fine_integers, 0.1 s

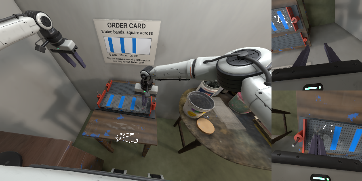R 518 -16 63, 0 0 -100, 10 100 0, 2. L 634 429 269, 29 -2 -96, 7 100 0, 59. Base. Head 6 47. Camera 149 8 591, 68 7 -73, 10 -100 0
51847,-1583,6290,1556,31371,-8,179,63402,42870,26913,1015,28416,-160,5911,0,0,0,981,8215

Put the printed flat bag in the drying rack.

51638,-2511,5990,1550,31388,24,2579,63433,42877,26888,1014,28423,-161,5911,1,0,1,1008,8203
